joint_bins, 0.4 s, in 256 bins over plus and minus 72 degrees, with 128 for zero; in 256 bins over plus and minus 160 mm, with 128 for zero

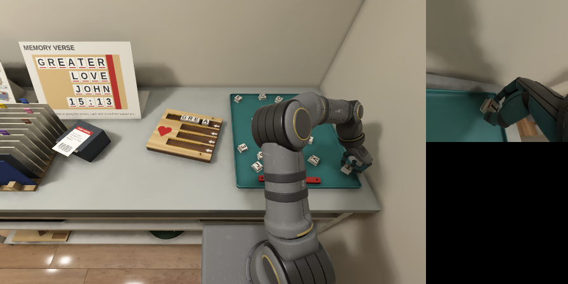R joints -18 48 -64 101 6 59 92, 351 -298 52, 0 1 -100, -70 -71 0, 12, tips 13 21 104, 13 54 105, 6 37 60. Torso joints 448. Base. Head 0 53. Camera 14 158 633, 61 0 -79, 0 -100 0

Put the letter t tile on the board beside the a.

103 109 126 141 112 111 107 0 128 128 128 128 128 128 128 128 126 128 128 128 128 128 128
